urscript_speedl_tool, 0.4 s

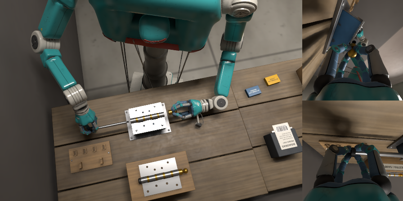R -272 1009 205, 10 89 -44, 87 -30 -40, 12, tips 0 -12 121, 15 0 122, 0 13 121, -12 0 121. L 101 1013 291, -98 0 -19, 19 -25 -95, 10, tips 0 11 121, 13 0 122, 0 -12 122, -11 0 121. Base. Camera 1943, 0 95 32, 100 0 0

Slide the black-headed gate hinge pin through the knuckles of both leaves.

speedl(in_tool([0.029, 0.035, 0.000, 0.00, 0.00, -0.02]), a=5) # right
rq_move(255) # right
set_thumb([0.000, 0.000, 0.000]) # right
set_index([0.000, 0.000, -0.003]) # right
set_middle([0.000, 0.000, -0.002]) # right
set_ring([0.000, 0.000, 0.000]) # right
speedl(in_tool([0.000, 0.000, 0.000, 0.00, 0.00, 0.00]), a=5) # left
rq_move(255) # left
set_thumb([0.000, 0.000, 0.000]) # left
set_index([0.000, 0.000, 0.000]) # left
set_middle([0.000, 0.000, 0.000]) # left
set_ring([0.000, 0.000, 0.000]) # left
set_base([0.000, 0.000, 0.000])
